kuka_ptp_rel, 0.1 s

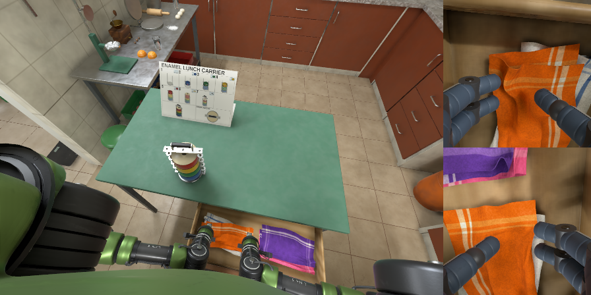R joints -86 -35 112 -44 -78 -84, 172 -80 758, 4 0 -100, -100 0 -4, 32, tips 0 -25 145, 12 24 146, -12 24 146. L joints -85 -37 113 -44 -76 -84, 174 96 759, 5 0 -100, 100 0 5, 32, tips 0 25 145, 12 -24 147, -12 -24 147. Torso joints 679. Base. Camera 98 14 1670, 52 11 -85, 21 -98 0

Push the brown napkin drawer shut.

R: PTP_REL {A1 1.39, A2 -0.10, A3 0.76, A4 0.53, A5 0.41, A6 -1.53}
R: GRIP(32.0)
L: PTP_REL {A1 1.25, A2 -0.15, A3 0.84, A4 0.53, A5 0.25, A6 -1.50}
L: GRIP(32.6)
